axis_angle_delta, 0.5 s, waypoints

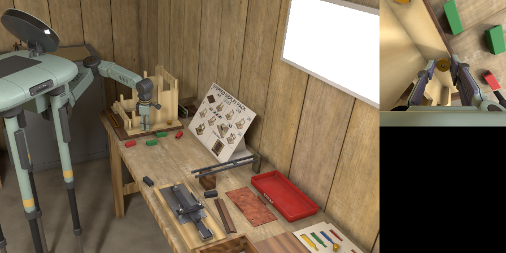R 553 -305 58, 12 7 -99, -92 -37 -14, 35. Base. Camera -982 -1281 1051, 80 37 -48, 44 -90 4

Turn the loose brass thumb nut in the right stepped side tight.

position: 0.0 0.1 0.0; rotation: 0.12 0.06 -0.99 7.1; gripper: 2.5
base: 0.0 0.0 0.0
